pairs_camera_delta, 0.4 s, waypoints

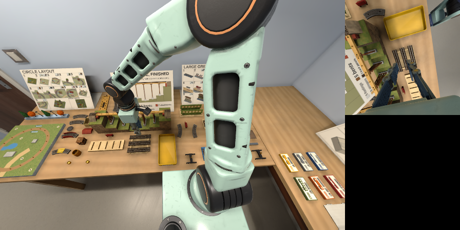R -178 73 605, 1 61 79, 5 79 -61, 30. Base. Camera 699, 0 -61 -79

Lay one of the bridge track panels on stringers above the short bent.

position x=-26 y=+78 z=+23 rotation rx=+0.0 ry=-0.7 rz=-0.1 | base forward=+0 left=+0 turn_left=+0.0
